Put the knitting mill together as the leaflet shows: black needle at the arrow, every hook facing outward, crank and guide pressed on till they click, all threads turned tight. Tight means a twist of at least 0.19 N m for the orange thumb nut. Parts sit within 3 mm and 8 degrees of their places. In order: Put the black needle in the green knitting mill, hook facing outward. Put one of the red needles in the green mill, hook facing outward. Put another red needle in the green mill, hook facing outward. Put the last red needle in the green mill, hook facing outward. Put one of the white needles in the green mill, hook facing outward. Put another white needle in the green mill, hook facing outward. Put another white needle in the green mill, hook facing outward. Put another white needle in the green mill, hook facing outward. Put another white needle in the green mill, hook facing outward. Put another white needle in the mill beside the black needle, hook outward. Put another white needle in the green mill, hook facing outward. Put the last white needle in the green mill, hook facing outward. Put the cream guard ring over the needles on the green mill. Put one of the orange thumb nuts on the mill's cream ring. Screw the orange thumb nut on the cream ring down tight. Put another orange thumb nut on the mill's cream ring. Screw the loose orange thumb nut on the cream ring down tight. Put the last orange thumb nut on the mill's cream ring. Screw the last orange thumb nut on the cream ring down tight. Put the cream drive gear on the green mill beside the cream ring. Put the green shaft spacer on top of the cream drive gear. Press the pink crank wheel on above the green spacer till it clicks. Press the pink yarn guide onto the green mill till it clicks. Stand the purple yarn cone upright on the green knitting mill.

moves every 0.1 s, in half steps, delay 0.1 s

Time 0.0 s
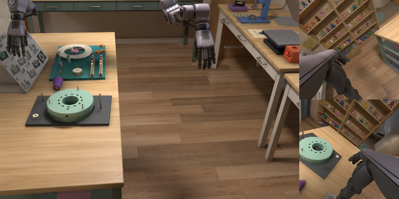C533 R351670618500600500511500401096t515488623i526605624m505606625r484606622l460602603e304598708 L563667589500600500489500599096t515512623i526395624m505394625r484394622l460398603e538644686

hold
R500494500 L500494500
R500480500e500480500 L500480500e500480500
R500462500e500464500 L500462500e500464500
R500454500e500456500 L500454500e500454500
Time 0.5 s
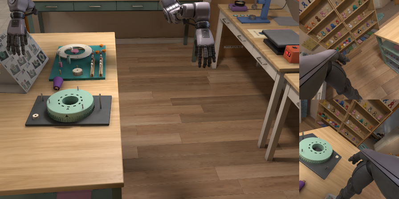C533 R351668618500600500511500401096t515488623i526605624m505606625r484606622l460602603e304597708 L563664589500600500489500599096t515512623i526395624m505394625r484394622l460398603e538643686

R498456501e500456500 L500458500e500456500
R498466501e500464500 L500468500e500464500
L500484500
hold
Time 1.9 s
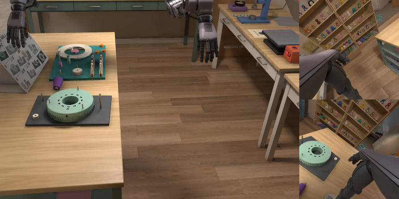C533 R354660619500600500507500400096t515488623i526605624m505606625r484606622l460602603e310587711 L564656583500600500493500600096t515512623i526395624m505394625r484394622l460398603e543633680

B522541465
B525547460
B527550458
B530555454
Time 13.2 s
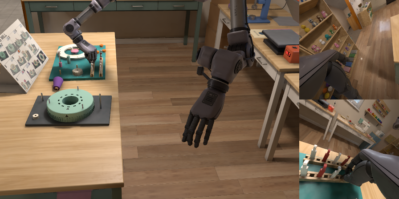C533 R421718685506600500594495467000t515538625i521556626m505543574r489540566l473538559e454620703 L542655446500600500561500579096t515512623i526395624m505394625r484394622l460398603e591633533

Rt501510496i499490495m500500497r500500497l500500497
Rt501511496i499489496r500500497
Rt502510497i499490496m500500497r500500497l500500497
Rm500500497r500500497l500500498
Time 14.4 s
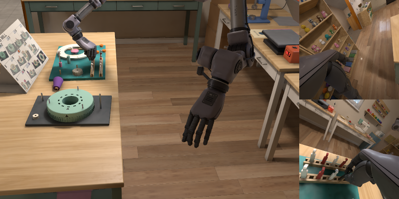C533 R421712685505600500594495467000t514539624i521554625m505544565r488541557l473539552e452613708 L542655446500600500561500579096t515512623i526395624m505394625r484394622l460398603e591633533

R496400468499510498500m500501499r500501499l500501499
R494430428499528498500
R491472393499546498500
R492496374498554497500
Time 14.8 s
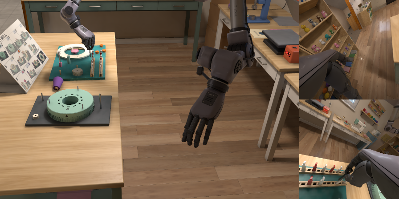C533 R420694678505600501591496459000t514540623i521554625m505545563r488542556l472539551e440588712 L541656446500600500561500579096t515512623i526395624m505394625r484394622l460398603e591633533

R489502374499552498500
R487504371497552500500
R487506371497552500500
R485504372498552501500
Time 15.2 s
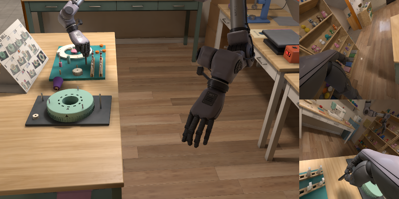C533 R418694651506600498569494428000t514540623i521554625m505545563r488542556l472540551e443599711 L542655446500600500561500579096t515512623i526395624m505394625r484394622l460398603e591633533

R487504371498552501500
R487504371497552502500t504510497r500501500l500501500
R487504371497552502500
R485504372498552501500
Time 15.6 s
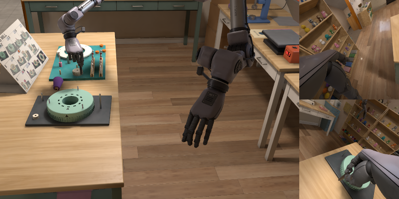C533 R416695625505600496539494408000t514540623i521554625m505545563r488543556l472540551e452618703 L542656446500600500561500579096t515512623i526395624m505394625r484394622l460398603e591633533

R486504369500554503500
R487504368500554503500
R488504369500552503500
R486504369500552503500
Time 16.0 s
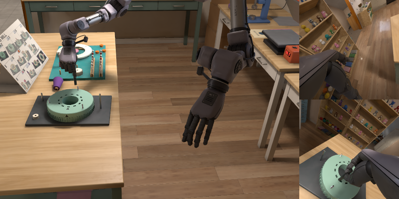C533 R413696599503600494503494400000t515539624i521554625m505545563r488543556l472541551e464638683 L542655446500600500561500579096t515512623i526395624m505394625r484394622l460398603e591633533

R488506372500550503500
R492518394500544503500
R494530420500532503500
R498536457501516502500
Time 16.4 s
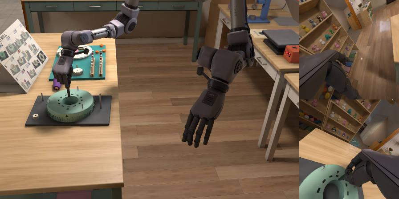C533 R410698574501600493469493405000t515539624i521554625m505545563r488543556l472541551e475648655 L542655446500600500561500579096t515512623i526395624m505394625r484394622l460398603e591633533

R500532483501506502500
R500522497
hold
hold
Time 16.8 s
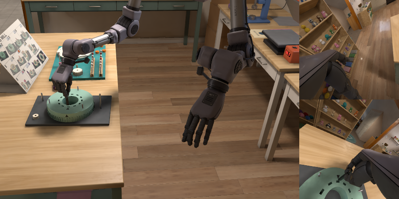C533 R410704568500600493462494408000t515539624i521554625m505545563r488543556l472541551e478648647 L542656446500600500561500579096t515512623i526395624m505394625r484394622l460398603e591633533

hold
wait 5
R501502502
R502502503498502501500
R502504503
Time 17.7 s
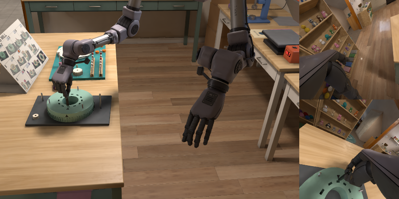C533 R410705568499600493462493408000t515539624i521554625m505545563r488543556l472541551e478648647 L542655446500600500561500579096t515512623i526395624m505394625r484394622l460398603e591633533

R502504503500502503500
R500506503500502503500
R501510502
R500512500
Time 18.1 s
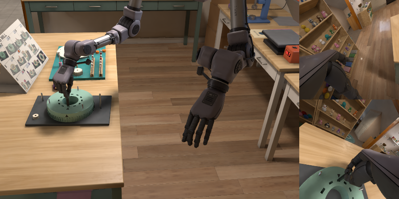C533 R410705569498600492460492409000t515539624i521554625m505545563r488543556l472541551e479649648 L542655446500600500561500579096t515512623i526395624m505394625r484394622l460398603e591633533

R500510500
R500510500
R500512500
R500512500
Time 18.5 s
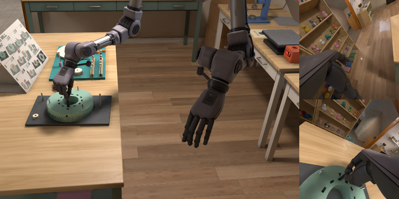C533 R410708569498600492460492409000t515539624i521554625m505545563r488543556l472541551e479649648 L542656446500600500561500579096t515512623i526395624m505394625r484394622l460398603e591633533

R500512500
R500510500
R500512500
R500512500
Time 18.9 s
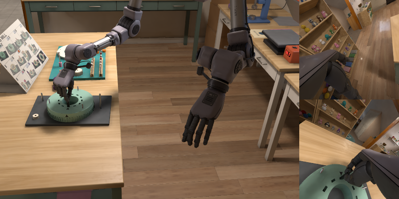C533 R410710569498600492460492409000t515539624i521554625m505545563r488543556l472541551e479649647 L542656446500600500561500579096t515512623i526395624m505394625r484394622l460398603e591633533

R500512500
R500510500
R500512500
R500512500
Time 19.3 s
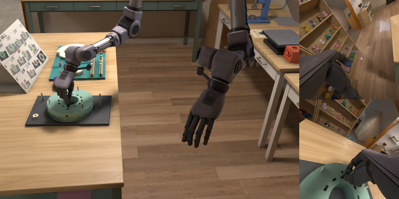C533 R410713569498600492460492409000t515539624i521554625m505545563r488543556l472541551e479649647 L542655446500600500561500579096t515512623i526395624m505394625r484394622l460398603e591633533

R500512500
R500508500
hold
hold
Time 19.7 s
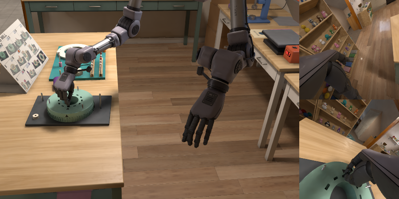C533 R410715569498600492460492409000t515539624i521554625m505545563r488543556l472541551e479649646 L542656446500600500561500579096t515512623i526395624m505394625r484394622l460398603e591633533

hold
Rt501505498i499495498
Rt500501500i500499500
Rt500499500i500501500
hold
Rt500499500i500501500
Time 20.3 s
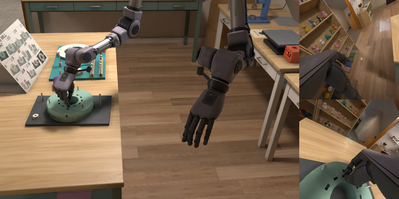C533 R410715569498600492460492409000t514538624i521555625m505545563r488543556l472541551e479649646 L542656446500600500561500579096t515512623i526395624m505394625r484394622l460398603e591633533

R500502500i500501500
Rt501495500i501505500m500500501
Rt501494500m500499505r500498504l500498504
Rm500500506r500499505l500499504
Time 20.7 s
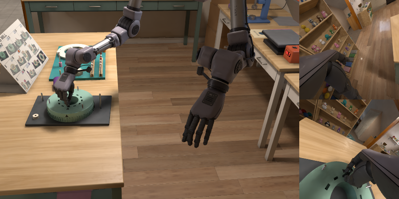C533 R410715569498600492460492409000t515536624i521558625m505545563r488543556l472541551e479649646 L542656446500600500561500579096t515512623i526395624m505394625r484394622l460398603e591633533

Ri500502500m500500506r500499505l500499504
R500492500m500500506r500499505l500499504
R500478500m500499505r500499504l500499504
R500460500r500499504l500499503
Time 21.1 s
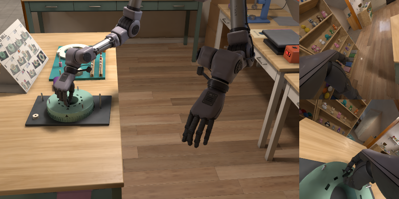C533 R410715569498600492460492409007t515532624i522562625m505544571r488541562l473539556e479649646 L542656446500600500561500579096t515512623i526395624m505394625r484394622l460398603e591633533

R500444500l500499502
R500442500
R500450500
R500466500
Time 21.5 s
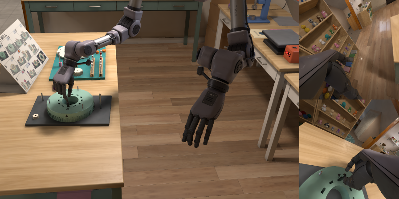C533 R410704569497600492460492409006t515531624i522562625m505544574r489540566l473537559e480649648 L542656446500600500561500579096t515512623i526395624m505394625r484394622l460398603e591633533

hold
R498496501
hold
R500500500
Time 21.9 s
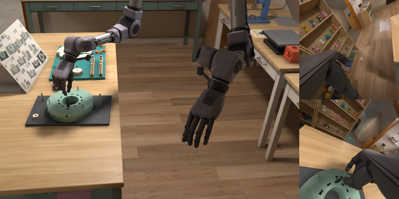C533 R410700569498600492460492409006t515531624i522562625m505544574r489540566l473537559e479649649 L542655446500600500561500579096t515512623i526395624m505394625r484394622l460398603e591633533

B497503499
B490513498
B483524496
B480529495
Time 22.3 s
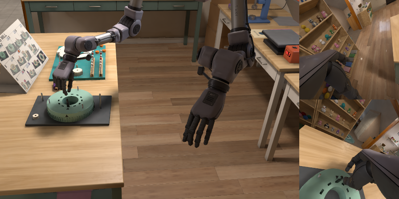C533 R412700570497600492460492409006t515531624i522562625m505544574r489540566l473537559e482649649 L543656446500600500562500579096t515512623i526395624m505394625r484394622l460398603e593633533

B485522496
hold
hold
hold
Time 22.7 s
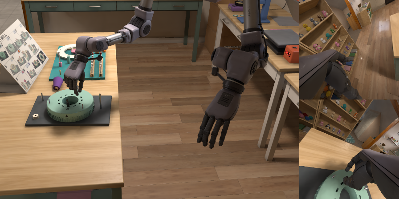C533 R423700570498600492459492409006t515531624i522562625m505544574r489540566l473537559e493649649 L553656445500600500563500578096t515512623i526395624m505394625r484394622l460398603e603633532

hold
hold
hold
R501500529500490500500
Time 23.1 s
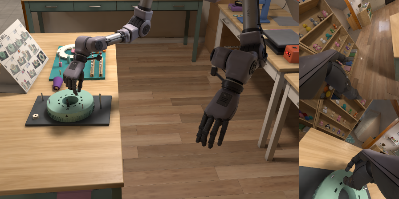C533 R422700570498600492459492409006t515531624i522562625m505544574r489540566l473537559e492649649 L552656445500600500562500578096t515512623i526395624m505394625r484394622l460398603e603633532

R505502561500478500500
R507504597502466499500
R509504613502460499500
R507504624502456499500
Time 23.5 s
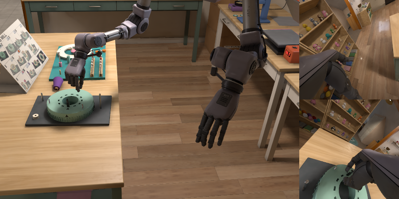C533 R423700581498600493472492404006t515531624i522562625m505544574r489540566l473537559e489648662 L552656445500600500563500578096t515512623i526395624m505394625r484394622l460398603e603633532

R508504623500454497500
R510504624500452497500
R508504626500450497500
R509504627500448497500
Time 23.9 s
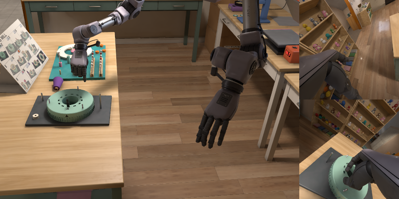C533 R425701606501600494504494400006t515531624i522562625m505544574r489540566l473537559e478636689 L552655445500600500563500578096t515512623i526395624m505394625r484394622l460398603e603633532

R508502626500450497500
R509504627500452497500
R508504626500456497500
R510504624502460499500
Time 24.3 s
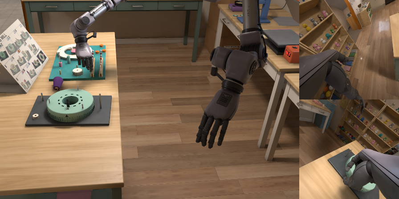C533 R427702633503600495538494408006t515531624i522562625m505544574r489540566l473537559e467618704 L552656445500600500563500578096t515512623i526395624m505394625r484394622l460398603e603633532

R509504627502460499500
R509504627502460499500
R508502626502458499500
R508502626502456499500
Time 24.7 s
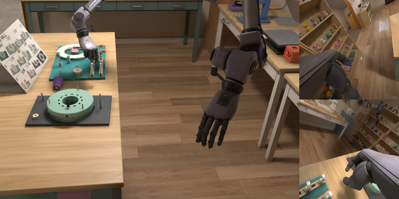C533 R429703658504600496563494422006t515531624i522562625m505544574r489540566l473537559e461606711 L552656445500600500563500578096t515512623i526395624m505394625r484394622l460398603e603633532

R510504624502454499500
R510504624502456499500
R510504622503456500500
R508504608503460500500
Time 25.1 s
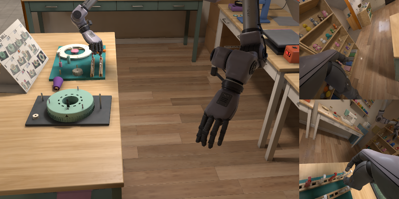C533 R431704684505600498584495446006t515531624i522562625m505544574r489540566l473537559e460601713 L552655445500600500563500578096t515512623i526395624m505394625r484394622l460398603e603633532

R508508591503466500500
R505514558502480499500
R503520528502490499500
R500516507
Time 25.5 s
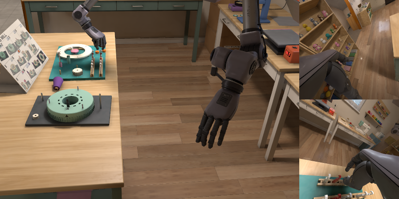C533 R432705703505600500594495466006t515531624i522562625m505544574r489540566l473537559e461601714 L552656445500600500562500578096t515512623i526395624m505394625r484394622l460398603e603633532

R501508502
hold
hold
hold
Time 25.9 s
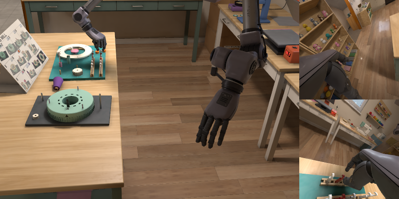C533 R432707704505600500595495468006t515531624i522562625m505544574r489540566l473537559e462605713 L552656445500600500562500578096t515512623i526395624m505394625r484394622l460398603e603633532

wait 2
R498516501
R497532502499502498500
R500544500
R500544500
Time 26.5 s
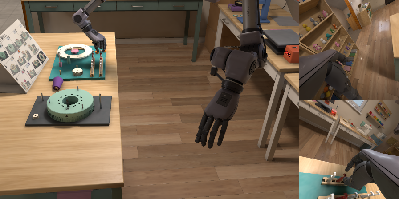C533 R432710704506600500594494467006t515531624i522562625m505544574r489540566l473537559e464610710 L552656445500600500562500578096t515512623i526395624m505394625r484394622l460398603e603633532

R500538500
R500528497
R500516500
hold
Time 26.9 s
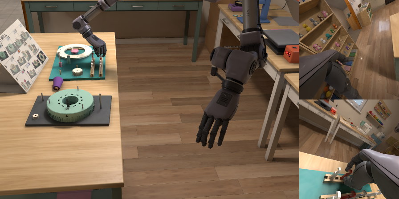C533 R432718704506600499594494467006t515531624i522562625m505544574r489540566l473537559e464619702 L552655445500600500562500578096t515512623i526395624m505394625r484394622l460398603e603633532

hold
hold
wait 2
Rt500504500i500496500
hold
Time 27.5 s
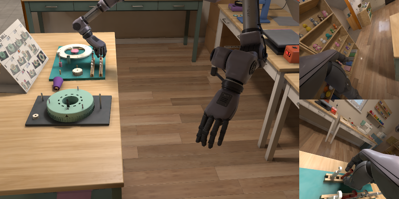C533 R432719704506600500594494467006t515532624i522562625m505544574r489540566l473537559e464620701 L552656445500600500562500578096t515512623i526395624m505394625r484394622l460398603e603633532

Ri500496500
Rt500503500i500496500
Rt500503500i500496500
Rt500503500i500496500
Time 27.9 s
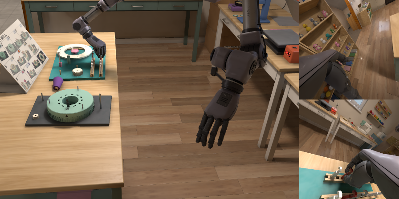C533 R432719704506600500594494467000t515536624i521556625m505544574r489540566l473537559e464620701 L552655445500600500562500578096t515512623i526395624m505394625r484394622l460398603e603633532

Rt500503500i500495500
Rt500502499i500497499
Rt501506498i500494497m500500498r500500498l500500499
Rt501511496i499490495m500500497r500500497l500500497
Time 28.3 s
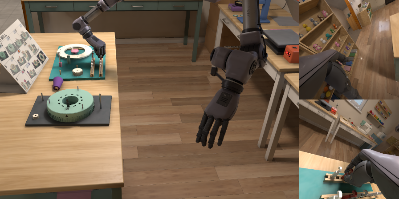C533 R432719704506600500594494467000t515537624i521554626m505544574r489540566l473537559e464620701 L552656445500600500562500578096t515512623i526395624m505394625r484394622l460398603e603633532

Rm500500497
Rm500500497r500500497l500500497
Rt502510497m500500497r500500497l500500498
Rm500500497l500500498
